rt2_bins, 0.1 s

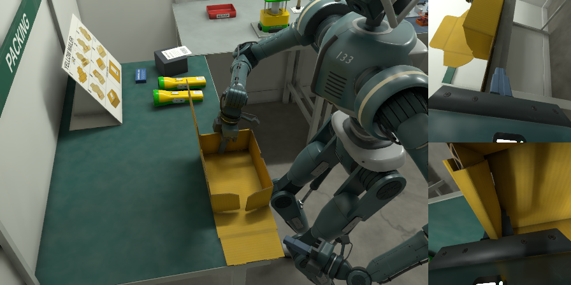R 408 -92 821, 23 1 -97, 1 100 1, 9. L 284 277 774, 70 -72 0, 0 0 -100, 0. Base. Camera 603 864 1737, -13 -73 -67, -98 18 -1

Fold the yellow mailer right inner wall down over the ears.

0 128 128 128 128 128 128 255 134 124 128 128 128 128 255 128 128 128
